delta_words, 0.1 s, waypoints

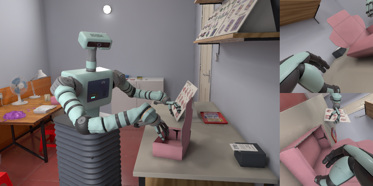R 118 445 1057, 37 93 -3, 43 -14 89, 30, tips 13 18 105, 18 61 105, 4 60 105. L 245 461 1504, 27 82 -50, -55 56 62, 44, tips 13 -11 105, 18 -68 106, 3 -68 105. Base. Camera 573, 0 20 98, 100 2 0

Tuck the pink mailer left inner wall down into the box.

R right 23 down 64 away 11 tipnear 5 ccw 2 tipright 12 open 1t500499500i500499500m500500500 L right 5 down 3 near 65 tipaway 1 cw 23 tipright 8 open 1t500500500i500500500m500500500 B500500500
